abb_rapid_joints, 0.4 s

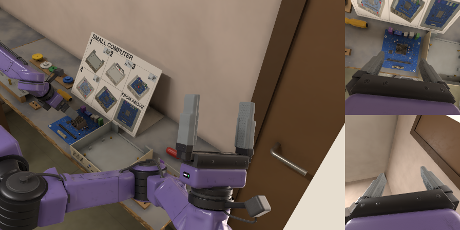R joints 73 19 -117 111 45 114 -24, 306 -521 657, 52 40 76, 81 -49 -31, 94. L joints 120 56 49 137 37 75 69, 446 182 135, 50 0 -87, 1 -100 0, 94. Torso joints 754. Base. Camera -56 -701 974, 60 45 -66, 65 -75 8
T_ROB_R: MoveAbsJ [72.8,18.8,-117.3,111.5,45.3,114.2,-24.5], vmax, fine, tool0;
T_ROB_R: g_MoveTo 94.0;
T_ROB_L: MoveAbsJ [120.4,55.6,48.6,137.3,36.9,74.7,68.9], vmax, fine, tool0;
T_ROB_L: g_MoveTo 94.0;
Set_torso [754.4];
Set_base [0.0,0.0,0.0];

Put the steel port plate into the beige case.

T_ROB_R: MoveAbsJ [88.3,8.6,-94.4,103.5,23.4,78.6,-61.2], vmax, fine, tool0;
T_ROB_L: MoveAbsJ [120.3,55.6,48.5,137.3,36.7,74.6,69.0], vmax, fine, tool0;
Set_torso [755.4];
Set_base [0.2,0.0,0.0];
